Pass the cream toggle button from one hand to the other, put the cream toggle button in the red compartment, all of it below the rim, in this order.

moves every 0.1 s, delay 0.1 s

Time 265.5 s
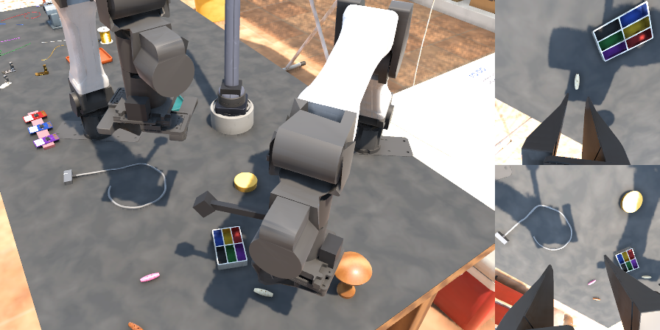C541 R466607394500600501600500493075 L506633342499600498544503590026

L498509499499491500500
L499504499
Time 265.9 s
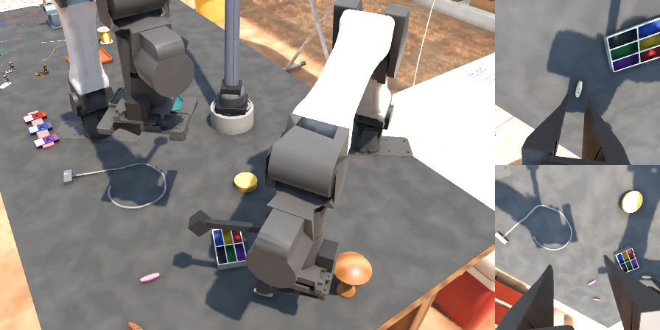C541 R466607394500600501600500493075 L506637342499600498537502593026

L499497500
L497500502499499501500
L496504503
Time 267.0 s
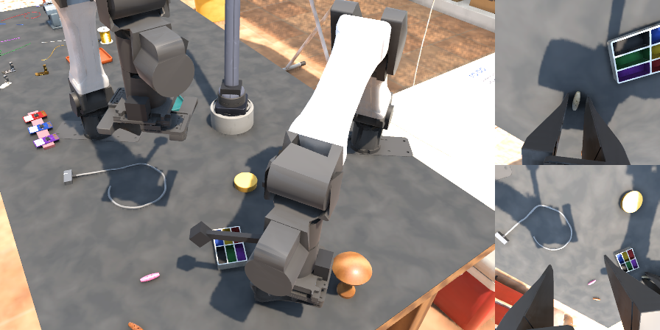C541 R466607394500600501600500493075 L505644343498600497536504593026

hold
L498496500499499501481
hold
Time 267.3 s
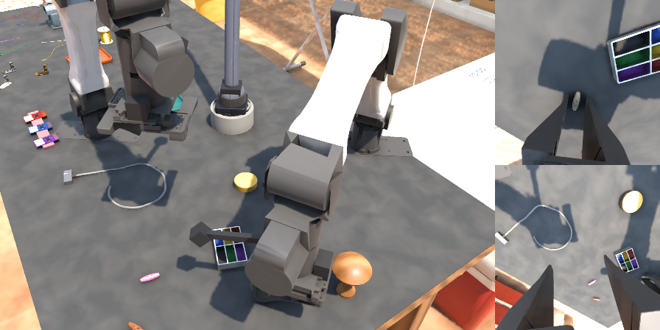C541 R466607394500600501600500493075 L505644343498600497536504593024

hold
hold
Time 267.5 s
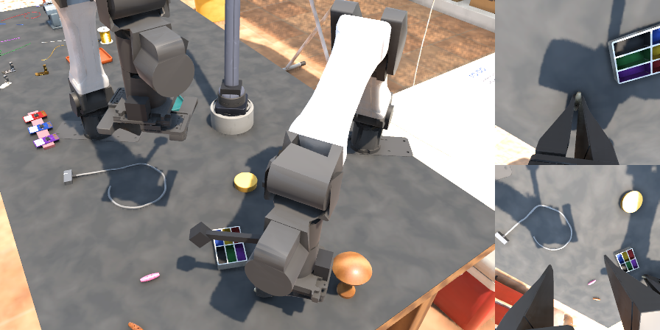C541 R466607394500600501600500493075 L505644343498600497536504593008

R500498499500502498493 L498491502
R501493498499506493500 L498481503499500502497
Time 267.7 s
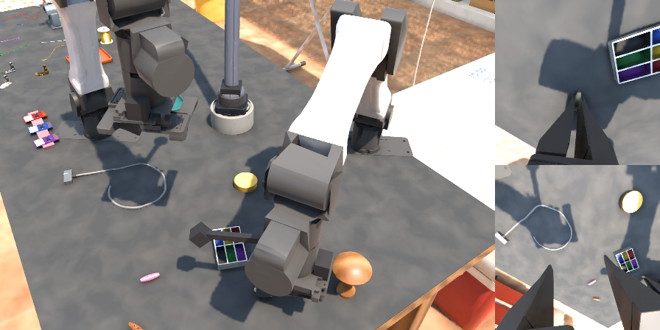C541 R466607394500600501600500493068 L505643343498600497535504593008

R504486495500512488493 L498470507498503504500
R506479491501517484500 L496462511494507509500
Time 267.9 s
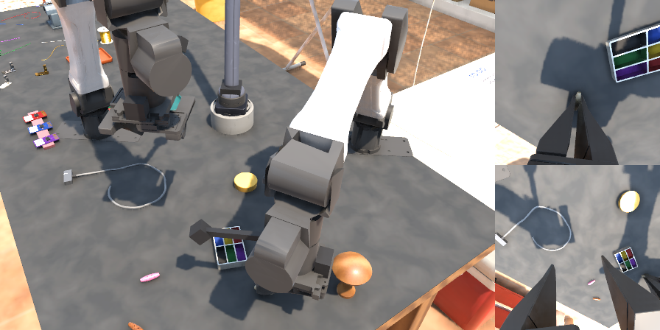C541 R467606393506600501599494488061 L505640344497600497536504593008

R509479486505521483492 L492457517489512516500
R512483480509525482500 L487457526485518521500
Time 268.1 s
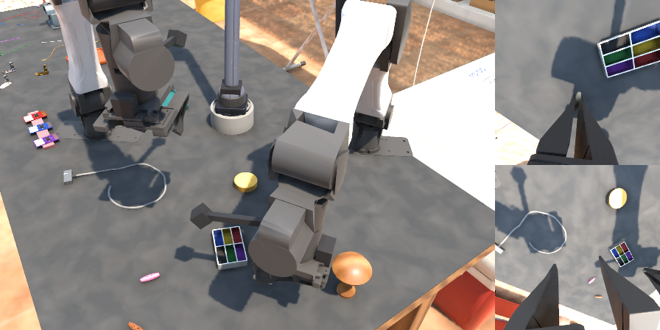C541 R467603392515599503596486476053 L504634346490599492540511591008

R514488476514528482493 L482460532482521524500
R515494475518528483500 L480465534480522525500
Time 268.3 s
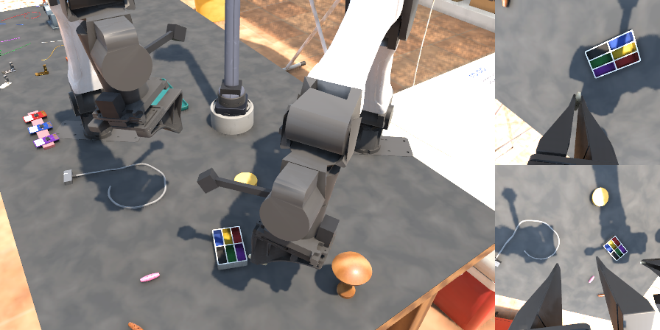C541 R469600388526596506589479461046 L501627351475596484548526584008

R516499475521528485500 L478470538478523525500
R517502475523528487500 L477473542477525524500
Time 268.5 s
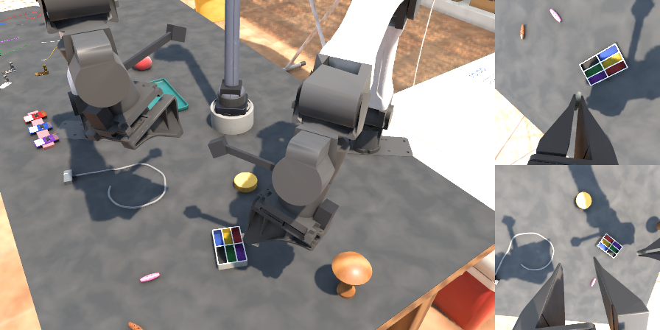C541 R472600384536593513580477444046 L498622356460589477553543573008

R518506476524528487500 L477476543476525523500
R518511479524528487500 L477478544475525523500
